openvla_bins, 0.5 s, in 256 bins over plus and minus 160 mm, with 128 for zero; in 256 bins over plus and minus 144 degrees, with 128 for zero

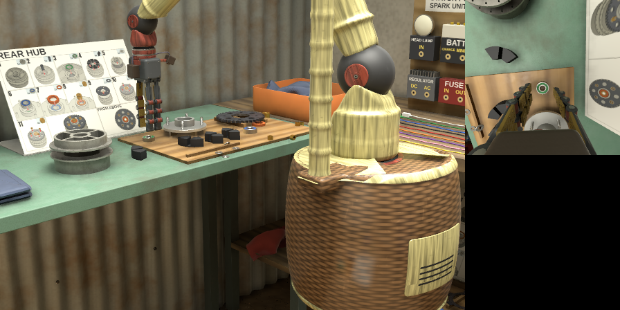R -237 -93 1808, 2 96 27, -62 -20 76, 50. Base. Camera 1306, -1 -96 -27

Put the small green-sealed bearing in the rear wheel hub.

129 134 130 128 128 128 97 128 128 128
